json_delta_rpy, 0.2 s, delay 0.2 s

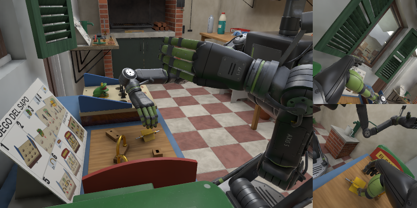R 520 -67 71, -10 27 -96, -34 89 29, 52, tips 15 13 124, 21 81 125, 4 80 125, -12 81 122, -27 83 110. L 492 267 430, 19 -98 -5, -94 -17 -29, 96, tips 15 12 123, 21 -106 124, 4 -106 125, -13 -107 122, -28 -104 102. Base. Camera 660 710 518, -19 -89 -41, -98 21 1

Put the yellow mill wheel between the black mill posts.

{"right": {"position": {"x": 0.2, "y": 0.4, "z": -14.9}}}
